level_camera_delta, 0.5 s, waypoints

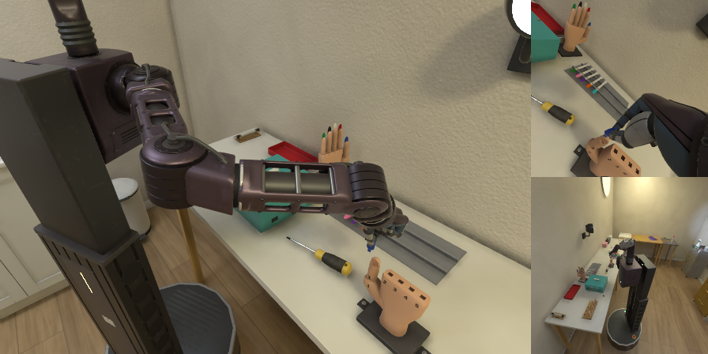R 190 433 417, 0 100 1, 74 0 67, 0, tips 13 34 104, 14 45 106, 5 37 54, -8 36 48, -18 34 44. Base. Camera 644, -2 56 83, 100 4 0

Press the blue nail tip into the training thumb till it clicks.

R509515490499507500500t502508497i501492497m500500500r500500500l500500500
